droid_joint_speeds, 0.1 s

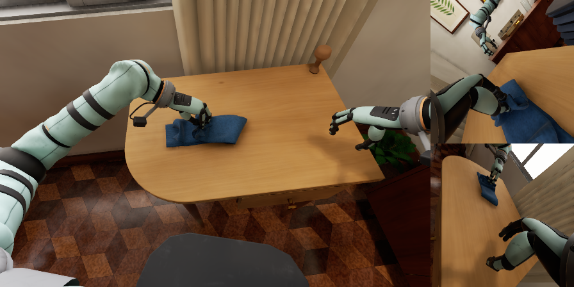R joints 50 91 -45 127 103 -52 12, 433 -241 255, -1 0 -100, 62 78 0, 47, tips 13 10 104, 18 69 105, 4 69 105. L joints 43 48 -31 106 112 -75 -22, 466 103 201, 3 -25 -97, -9 97 -25, 0, tips 9 -31 105, 18 -39 105, 4 -44 107. Torso joints 195. Base. Camera 163 11 650, 48 9 -87, 14 -99 -3

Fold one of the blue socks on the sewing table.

[0.00, 0.00, 0.00, 0.00, 0.00, 0.00, 0.00, 0.42, 0.000, 0.000, 0.000, 0.000, 0.000, 0.000, 0.000, 0.000, 0.000, -0.06, 0.00, 0.02, 0.03, -0.12, 0.10, 0.01, 1.00, 0.000, 0.000, 0.000, 0.000, 0.000, 0.000, 0.000, 0.000, 0.000, 0.001, 0.000, 0.000, 0.00]
